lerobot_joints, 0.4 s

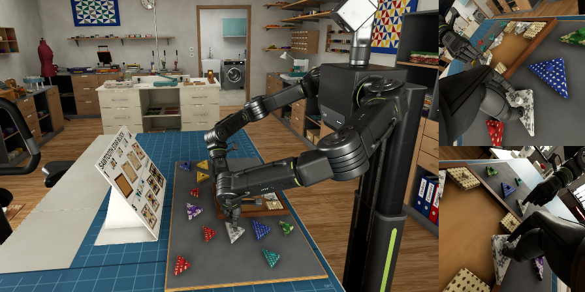R joints 62 23 -79 75 95 -57 -54, 518 1 59, 1 0 -100, -8 100 0, 3, tips 13 28 105, 13 50 106, 6 37 55, -8 35 48, -18 35 43. L joints 71 46 -98 74 124 -59 -90, 508 208 42, 0 0 -100, 18 98 0, 18, tips 13 -17 104, 13 -60 106, 5 -36 62, -9 -34 56, -18 -33 50. Torso joints 885. Base. Camera 636 1031 597, -9 -94 -33, -99 10 -2
{"right_j1.pos": 62.1, "right_j2.pos": 22.8, "right_j3.pos": -79.5, "right_j4.pos": 74.7, "right_j5.pos": 94.6, "right_j6.pos": -57.0, "right_j7.pos": -54.0, "right_grip.pos": 4, "right_thumb_x.pos": 12.5, "right_thumb_y.pos": 27.9, "right_thumb_z.pos": 104.5, "right_index_x.pos": 13.1, "right_index_y.pos": 50.0, "right_index_z.pos": 105.6, "right_middle_x.pos": 5.9, "right_middle_y.pos": 37.5, "right_middle_z.pos": 54.6, "right_ring_x.pos": -8.1, "right_ring_y.pos": 35.1, "right_ring_z.pos": 48.0, "right_little_x.pos": -18.4, "right_little_y.pos": 34.9, "right_little_z.pos": 43.5, "left_j1.pos": 71.5, "left_j2.pos": 45.6, "left_j3.pos": -97.9, "left_j4.pos": 73.6, "left_j5.pos": 124.0, "left_j6.pos": -59.4, "left_j7.pos": -89.6, "left_grip.pos": 23, "left_thumb_x.pos": 13.1, "left_thumb_y.pos": -17.2, "left_thumb_z.pos": 104.2, "left_index_x.pos": 12.8, "left_index_y.pos": -60.1, "left_index_z.pos": 105.5, "left_middle_x.pos": 5.3, "left_middle_y.pos": -36.2, "left_middle_z.pos": 62.3, "left_ring_x.pos": -8.6, "left_ring_y.pos": -33.7, "left_ring_z.pos": 55.6, "left_little_x.pos": -17.7, "left_little_y.pos": -33.1, "left_little_z.pos": 49.6, "t1.pos": 884.6, "forward.pos": 0.0, "left.pos": 0.0, "turn_left.pos": 0.0}

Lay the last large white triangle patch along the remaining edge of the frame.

{"right_j1.pos": 60.8, "right_j2.pos": 22.8, "right_j3.pos": -79.5, "right_j4.pos": 73.9, "right_j5.pos": 94.1, "right_j6.pos": -55.9, "right_j7.pos": -54.9, "right_grip.pos": 1, "right_thumb_x.pos": 12.7, "right_thumb_y.pos": 35.6, "right_thumb_z.pos": 102.4, "right_index_x.pos": 14.1, "right_index_y.pos": 42.1, "right_index_z.pos": 103.2, "right_middle_x.pos": 5.8, "right_middle_y.pos": 37.5, "right_middle_z.pos": 54.6, "right_ring_x.pos": -8.2, "right_ring_y.pos": 35.2, "right_ring_z.pos": 47.8, "right_little_x.pos": -18.2, "right_little_y.pos": 34.9, "right_little_z.pos": 43.4, "left_j1.pos": 70.1, "left_j2.pos": 44.6, "left_j3.pos": -97.6, "left_j4.pos": 71.8, "left_j5.pos": 124.0, "left_j6.pos": -59.0, "left_j7.pos": -90.8, "left_grip.pos": 11, "left_thumb_x.pos": 12.1, "left_thumb_y.pos": -23.2, "left_thumb_z.pos": 104.3, "left_index_x.pos": 12.8, "left_index_y.pos": -50.5, "left_index_z.pos": 105.6, "left_middle_x.pos": 5.3, "left_middle_y.pos": -36.2, "left_middle_z.pos": 62.4, "left_ring_x.pos": -8.6, "left_ring_y.pos": -33.6, "left_ring_z.pos": 54.9, "left_little_x.pos": -17.4, "left_little_y.pos": -33.1, "left_little_z.pos": 49.8, "t1.pos": 884.6, "forward.pos": 0.1, "left.pos": 0.0, "turn_left.pos": 0.0}
